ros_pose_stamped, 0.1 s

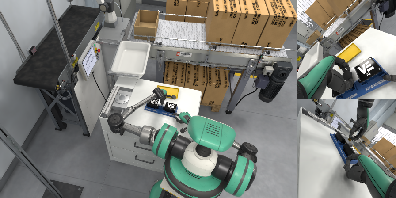R 398 244 -2, 17 29 -94, 49 81 33, 0, tips 32 78 95, 28 110 121, 5 40 64, -10 37 58, -22 37 54. L 437 406 94, 0 0 -100, -97 -24 0, 29, tips 20 -26 124, 25 -68 125, 6 -72 126, -10 -43 56, -22 -42 51. Base. Camera -559 -17 1433, 56 30 -77, 49 -87 1
right_pose: {position: {x: 0.3976, y: 0.2443, z: -0.0018}, orientation: {x: 0.263, y: 0.950, z: 0.164, w: 0.046}}
right_gripper: {position: 0.0000}
right_thumb: {thumb_x: 0.0324, thumb_y: 0.0779, thumb_z: 0.0945}
right_index: {index_x: 0.0283, index_y: 0.1097, index_z: 0.1206}
right_middle: {middle_x: 0.0053, middle_y: 0.0401, middle_z: 0.0635}
right_ring: {ring_x: -0.0099, ring_y: 0.0374, ring_z: 0.0584}
right_little: {little_x: -0.0222, little_y: 0.0372, little_z: 0.0543}
left_pose: {position: {x: 0.4375, y: 0.4059, z: 0.0945}, orientation: {x: 0.787, y: -0.617, z: 0.000, w: 0.000}}
left_gripper: {position: 0.0288}
left_thumb: {thumb_x: 0.0195, thumb_y: -0.0260, thumb_z: 0.1236}
left_index: {index_x: 0.0254, index_y: -0.0678, index_z: 0.1251}
left_middle: {middle_x: 0.0061, middle_y: -0.0718, middle_z: 0.1256}
left_ring: {ring_x: -0.0100, ring_y: -0.0428, ring_z: 0.0557}
left_little: {little_x: -0.0219, little_y: -0.0418, little_z: 0.0506}
base: {forward: 0.0000, left: 0.0000, turn_left: 0.000}

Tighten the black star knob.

right_pose: {position: {x: 0.3992, y: 0.2436, z: -0.0029}, orientation: {x: 0.267, y: 0.949, z: 0.160, w: 0.046}}
right_thumb: {thumb_x: 0.0328, thumb_y: 0.0778, thumb_z: 0.0947}
right_index: {index_x: 0.0260, index_y: 0.1069, index_z: 0.1216}
right_middle: {middle_x: 0.0052, middle_y: 0.0401, middle_z: 0.0635}
right_ring: {ring_x: -0.0099, ring_y: 0.0375, ring_z: 0.0584}
right_little: {little_x: -0.0220, little_y: 0.0373, little_z: 0.0542}
left_pose: {position: {x: 0.4376, y: 0.4064, z: 0.0935}, orientation: {x: 0.786, y: -0.618, z: -0.001, w: 0.002}}
left_gripper: {position: 0.0439}
left_thumb: {thumb_x: 0.0175, thumb_y: -0.0170, thumb_z: 0.1236}
left_index: {index_x: 0.0244, index_y: -0.0768, index_z: 0.1251}
left_middle: {middle_x: 0.0061, middle_y: -0.0808, middle_z: 0.1246}
left_ring: {ring_x: -0.0100, ring_y: -0.0418, ring_z: 0.0577}
left_little: {little_x: -0.0219, little_y: -0.0408, little_z: 0.0516}
base: {forward: 0.0000, left: -0.0001, turn_left: 0.000}
